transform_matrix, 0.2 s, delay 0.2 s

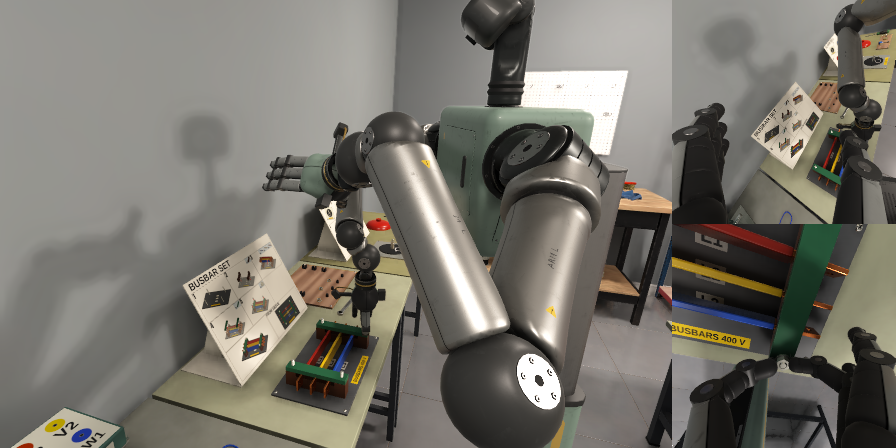R 287 -211 904, -1 -6 -100, 0 -100 6, 11, tips 0 -16 129, 23 78 145, 0 12 131, -23 77 145. L 434 48 1381, 37 -85 -37, -88 -21 -42, 126, tips 0 76 145, 23 -74 147, 0 -74 147, -23 -74 147. Base. Camera 395 782 1548, -2 -95 -31, -100 2 1
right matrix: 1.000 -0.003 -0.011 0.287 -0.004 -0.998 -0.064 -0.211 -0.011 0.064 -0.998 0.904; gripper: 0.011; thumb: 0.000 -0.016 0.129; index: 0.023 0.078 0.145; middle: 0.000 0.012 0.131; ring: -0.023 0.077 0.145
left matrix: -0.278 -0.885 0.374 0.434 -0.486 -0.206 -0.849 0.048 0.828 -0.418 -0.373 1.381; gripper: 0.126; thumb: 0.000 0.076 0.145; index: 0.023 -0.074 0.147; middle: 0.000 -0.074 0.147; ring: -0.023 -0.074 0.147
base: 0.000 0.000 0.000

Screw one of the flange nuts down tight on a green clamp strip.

right matrix: 0.656 -0.752 -0.058 0.286 -0.755 -0.654 -0.050 -0.210 0.000 0.076 -0.997 0.903; gripper: 0.000; thumb: 0.000 -0.010 0.125; middle: 0.000 0.001 0.125
left matrix: -0.279 -0.885 0.374 0.434 -0.485 -0.206 -0.850 0.047 0.829 -0.418 -0.372 1.381
